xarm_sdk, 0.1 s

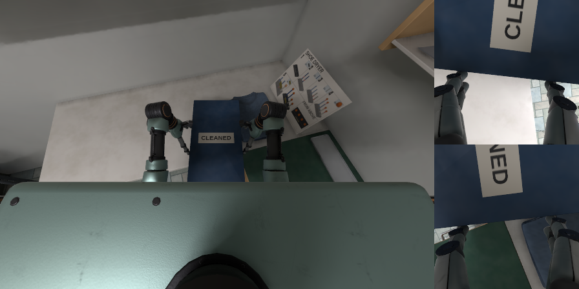R 442 -139 156, 0 29 -96, 100 -7 -2, 126, tips 0 -75 145, 12 74 146, -12 74 147. L 442 148 154, 0 -29 -96, -100 -7 3, 126, tips 0 76 145, 12 -73 146, -12 -74 146. Base. Head 0 66. Camera 113 0 819, 41 0 -91, 0 -100 0
right.set_servo_cartesian([442.3, -139.2, 155.9, -178.9, -16.5, 85.8])
right.set_gripper_position(850)
right.move_thumb(0.0, -75.2, 145.2)
right.move_index(11.5, 74.0, 146.4)
right.move_middle(-11.5, 73.8, 146.5)
left.set_servo_cartesian([441.6, 148.4, 154.0, 178.5, -16.7, -85.7])
left.set_gripper_position(850)
left.move_thumb(0.0, 75.6, 145.3)
left.move_index(11.5, -73.4, 146.1)
left.move_middle(-11.5, -74.4, 146.4)
base.move(0.0, 0.0, 0.0)
head.move(0.0, 65.8)

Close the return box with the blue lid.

right.set_servo_cartesian([441.7, -135.4, 156.2, -178.8, -17.0, 85.3])
right.move_thumb(0.0, -74.4, 145.5)
right.move_index(11.5, 72.4, 147.5)
right.move_middle(-11.5, 73.9, 146.4)
left.set_servo_cartesian([441.3, 144.7, 154.6, 178.5, -17.3, -85.0])
left.move_thumb(0.0, 73.3, 146.4)
left.move_index(11.5, -72.0, 147.2)
left.move_middle(-11.5, -73.8, 146.4)
base.move(-0.7, -0.8, -0.4)
